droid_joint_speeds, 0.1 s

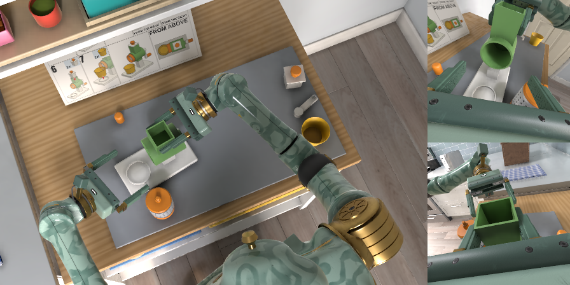R joints 29 16 -14 84 120 -93 -43, 494 -72 1058, 9 96 -25, 100 -9 1, 52. L joints 25 6 -9 82 106 -99 138, 484 33 1012, 8 -94 -34, -100 -9 0, 110. Torso joints 439. Base. Camera 109 57 2292, 23 -18 -96, -61 -79 0

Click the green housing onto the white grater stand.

[-0.03, -0.01, 0.01, -0.07, 0.01, -0.01, -0.09, 0.61, 0.00, 0.00, -0.01, 0.01, -0.01, 0.00, 0.01, 0.00, -0.001, 0.000, 0.000, 0.00]
